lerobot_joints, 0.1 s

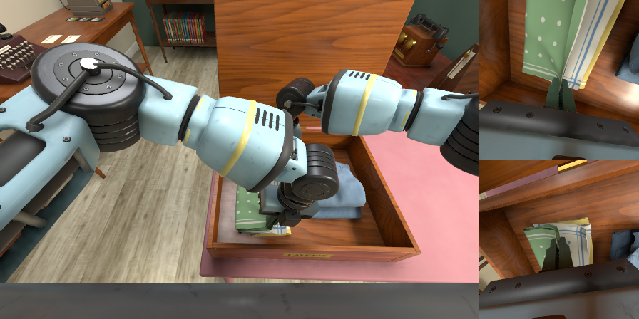R joints 112 24 -102 80 -83 67 -125, 567 -83 70, 0 21 -98, -2 -98 -21, 3. L joints 122 -10 -112 92 98 -77 98, 363 -80 70, 0 19 -98, -2 -98 -19, 4. Torso joints 416. Base. Head 0 52. Camera 184 0 536, 62 0 -79, 0 -100 0
{"right_j1.pos": 112.4, "right_j2.pos": 23.7, "right_j3.pos": -101.6, "right_j4.pos": 79.6, "right_j5.pos": -83.1, "right_j6.pos": 66.9, "right_j7.pos": -125.0, "right_grip.pos": 3, "left_j1.pos": 122.2, "left_j2.pos": -10.3, "left_j3.pos": -112.1, "left_j4.pos": 92.3, "left_j5.pos": 97.8, "left_j6.pos": -77.2, "left_j7.pos": 98.2, "left_grip.pos": 3, "t1.pos": 415.8, "forward.pos": 0.0, "left.pos": 0.0, "turn_left.pos": 0.0, "pan.pos": 0.0, "tilt.pos": 52.0}

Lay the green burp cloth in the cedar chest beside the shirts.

{"right_j1.pos": 111.1, "right_j2.pos": 26.3, "right_j3.pos": -100.6, "right_j4.pos": 80.1, "right_j5.pos": -82.6, "right_j6.pos": 65.1, "right_j7.pos": -127.6, "right_grip.pos": 4, "left_j1.pos": 121.1, "left_j2.pos": -14.0, "left_j3.pos": -112.6, "left_j4.pos": 87.6, "left_j5.pos": 98.8, "left_j6.pos": -79.4, "left_j7.pos": 97.3, "left_grip.pos": 5, "t1.pos": 415.8, "forward.pos": 0.0, "left.pos": -0.1, "turn_left.pos": 0.0, "pan.pos": 0.0, "tilt.pos": 52.0}
